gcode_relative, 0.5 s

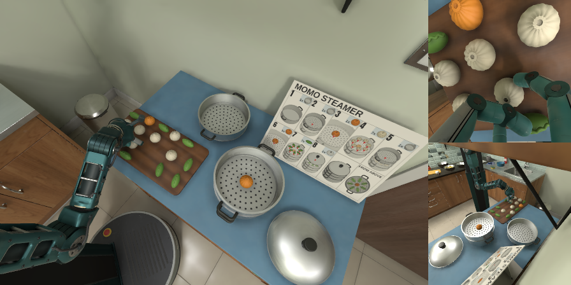R 318 339 37, 11 29 -95, -33 -89 -31, 44, tips 0 29 106, 27 15 153, -27 15 153. Base. Camera 437 -174 739, 23 44 -87, 90 -44 1

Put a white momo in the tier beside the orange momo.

G91 G1 X-0.3 Y-0.1 Z34.6 A0.0 B0.0 C0.0 S27.0
